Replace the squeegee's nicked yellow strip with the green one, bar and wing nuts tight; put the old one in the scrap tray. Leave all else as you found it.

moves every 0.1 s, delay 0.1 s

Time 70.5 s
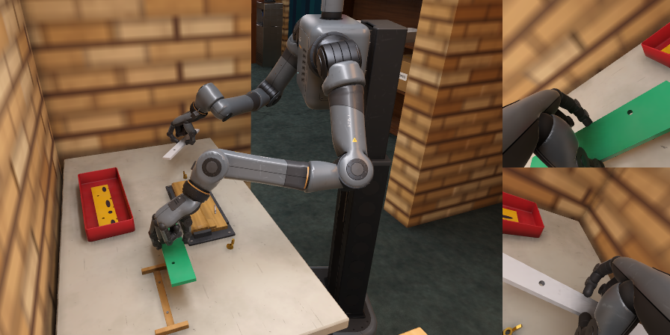C528 R439650582496600500409496541011t517527608i526565609m506545563r486543556e518620643 L455653445497600498586503551032t516488624i526424625m506455564r487458557e565618470

L505501553e505509516
L505501553
L506501552
L506501552
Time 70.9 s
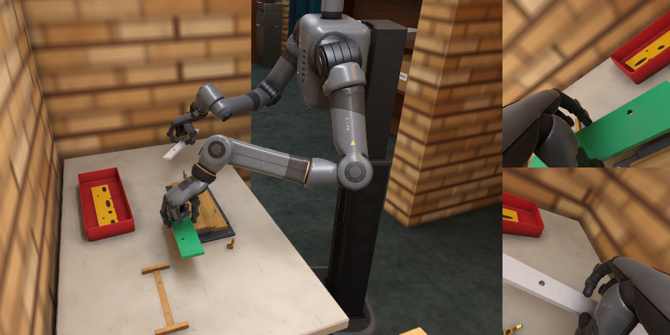C528 R439650582496600500409496541011t517527608i526565609m506545563r486543556e518620643 L457653471497600498586503551032t516488624i526424625m506455564r487458557e568623480

L505501552
L505501552
L505501549e497507516
L504500543e496506513
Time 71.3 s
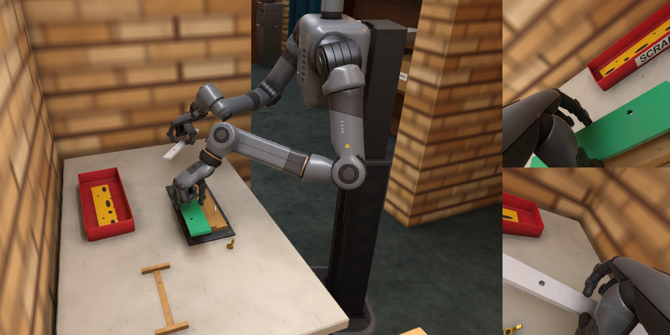C528 R439650582496600500409496541011t517527608i526565609m506545563r486543556e518620643 L459654490497600498586503551032t516488624i526424625m506455564r487458557e568626486

L504500537e495505513
L503500532e496504512
L503501526e496503510
L503501520
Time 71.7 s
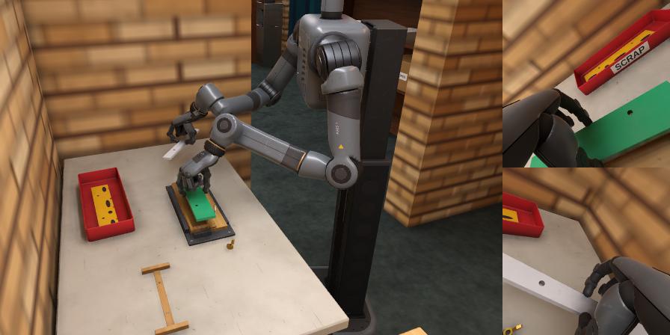C528 R439650582496600500409496541011t517527608i526565609m506545563r486543556e518620643 L460654506497600498586503551032t516488624i526424625m506455564r487458557e566628492

L502500513
hold
L500499501501500500500
hold
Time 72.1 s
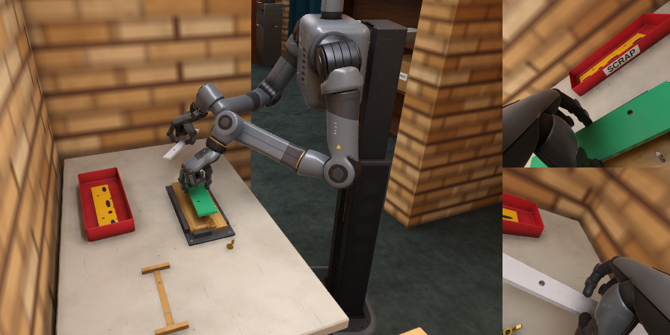C528 R439650582496600500409496541011t517527608i526565609m506545563r486543556e518620643 L460654510498600499586503551032t516488624i526424625m506455564r487458557e565629494

hold
L509500504500499500500
L517501507499499499500
L521501508
